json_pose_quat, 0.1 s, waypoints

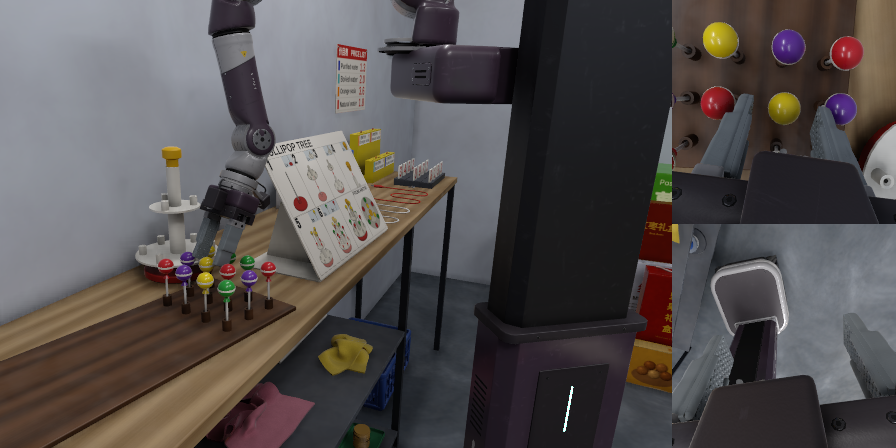R 329 -248 323, 0 0 -100, 0 -100 0, 94. L 87 539 93, -29 37 -88, 80 60 -1, 50. Base. Camera -768 512 401, 93 -22 -28, -22 -98 3
{"right": {"position": [0.329, -0.248, 0.323], "rotation": [0.000, 1.000, 0.000, -0.001], "gripper": 0.094}, "left": {"position": [0.087, 0.539, 0.093], "rotation": [0.217, -0.433, -0.869, -0.104], "gripper": 0.050}, "base": [0.000, 0.000, 0.000]}

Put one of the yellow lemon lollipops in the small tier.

{"right": {"position": [0.329, -0.249, 0.323]}, "left": {"position": [0.083, 0.545, 0.079], "rotation": [0.216, -0.436, -0.868, -0.101]}, "base": [0.000, 0.000, -0.001]}
